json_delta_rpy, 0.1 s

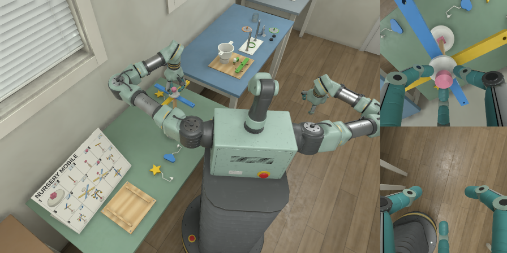R 449 -406 279, 38 -18 -91, -66 -74 -13, 77, tips 0 -46 146, 40 23 146, -41 24 147. L 426 328 360, 1 5 -100, -87 50 2, 37, tips 0 26 146, 23 -13 146, -23 -13 147. Base. Camera -543 187 1298, 61 4 -79, 6 -100 0

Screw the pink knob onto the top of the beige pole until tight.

{"right": {"grip": 0.55}, "left": {"grip": 0.19, "thumb": {"thumb_x": 0.0, "thumb_y": -8.2, "thumb_z": 0.0}, "index": {"index_x": -7.4, "index_y": 4.0, "index_z": -0.2}, "middle": {"middle_x": 8.3, "middle_y": 4.3, "middle_z": -0.1}}}
